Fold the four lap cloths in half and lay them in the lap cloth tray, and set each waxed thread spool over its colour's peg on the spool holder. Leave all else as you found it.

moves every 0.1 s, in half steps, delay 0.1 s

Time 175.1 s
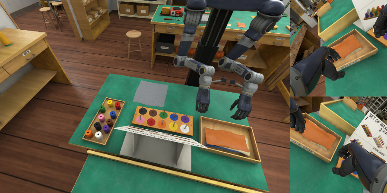C551 R594682378511599496478499402047t515516625i521578626m504578625r487578622l473580609e573662478 L638682367488599500521502598047t514484624i521423626m504422625r488422622l472420609e662661465

R461506567503500499500 L464506567504502500500
R460506565504500500500 L462508566504500500500
R458510561 L458510564503500499500
R456514560503500499500 L456514560503500499500
R453518561503500499500 L454516559504500500500
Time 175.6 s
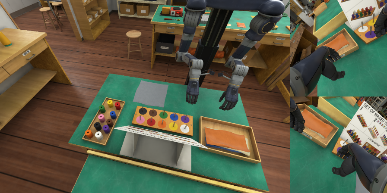C551 R583685396512599498478501402047t515516625i521577626m504578625r487578622l473580609e581663497 L627684386489599503522500598047t514484624i521423626m504422625r488422622l472420609e680663470

R451520560504500500500 L451520560504500500500
R449522556504500500500 L450522559504500500500
R448522553 L450522554503500499500
R455520546503500499500 L455520546503500499500
R463516536 L463516536
